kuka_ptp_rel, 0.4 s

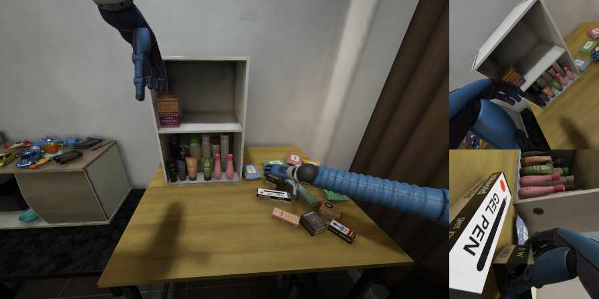R joints 83 62 -88 108 36 -32 9, 829 -330 33, 59 -20 -78, 55 81 21, 83, tips 15 -8 141, 23 90 142, 6 90 142, -10 92 137. L joints 130 44 -77 118 92 -101 73, 550 130 518, 0 0 -100, -100 0 0, 116, tips 15 27 139, 23 -111 142, 6 -111 142, -10 -112 137. Torso joints 253. Camera 147 -8 573, 88 -6 -46, -7 -100 1

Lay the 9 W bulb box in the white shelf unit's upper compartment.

R: PTP_REL {A1 0.04, A2 -0.02, A3 0.00, A4 -0.02, A5 0.06, A6 0.00, A7 -0.04}
R: GRIP(72.9)
R: SET_thumb({thumb_x -0.2, thumb_y 3.8, thumb_z 1.6})
R: SET_index({index_x 0.0, index_y -6.2, index_z 0.0})
R: SET_middle({middle_x 0.2, middle_y -6.8, middle_z 0.0})
R: SET_ring({ring_x 0.1, ring_y -6.2, ring_z 0.0})
